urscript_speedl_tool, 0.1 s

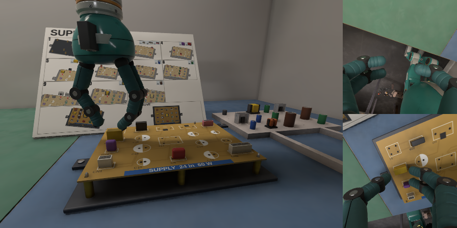R -100 75 249, 0 100 0, 99 0 -11, 30, tips 0 -24 146, 12 23 147, -12 23 146. L -355 -54 17, -1 100 0, 89 1 46, 43, tips 0 31 130, 12 -29 130, -12 -29 131. Base. Head -11 15. Camera 148, 0 26 97, 100 0 0

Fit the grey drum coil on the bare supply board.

speedl(in_tool([0.011, 0.099, -0.031, 0.00, 0.00, 0.00]), a=5) # right
rq_move(214) # right
set_thumb([0.000, 0.000, 0.000]) # right
set_index([0.000, 0.000, 0.000]) # right
set_middle([0.000, 0.000, 0.000]) # right
speedl(in_tool([0.000, 0.000, 0.000, 0.00, 0.00, 0.00]), a=5) # left
rq_move(168) # left
set_thumb([0.000, 0.000, 0.000]) # left
set_index([0.000, 0.000, 0.000]) # left
set_middle([0.000, 0.000, 0.000]) # left
set_base([0.000, 0.000, 0.00])
set_head([0.00, 0.00])
